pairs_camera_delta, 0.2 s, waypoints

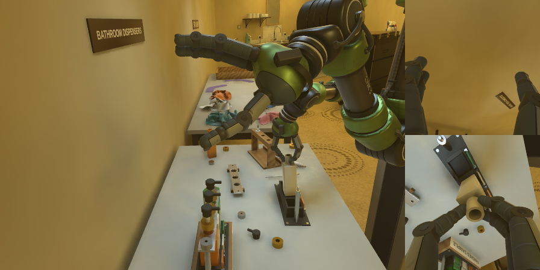R 304 83 1003, 16 95 26, 83 1 -55, 12, tips 0 -15 144, 12 16 146, -12 14 146. L -7 -61 374, -97 21 -12, 24 91 -35, 126, tips 0 75 145, 12 -74 147, -12 -74 147. Base. Camera 653, -7 -93 -37

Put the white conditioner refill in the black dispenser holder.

R: position x=+2 y=+2 z=-2 rotation rx=+1.4 ry=-0.5 rz=+1.1 grip=-12 thumb thumb_x=+0 thumb_y=+22 thumb_z=-10 index index_x=+0 index_y=-20 index_z=-9 middle middle_x=+0 middle_y=-20 middle_z=-9 | L: position x=+0 y=+0 z=+0 rotation rx=+0.0 ry=+0.0 rz=-0.1 | base forward=+0 left=+0 turn_left=+0.0
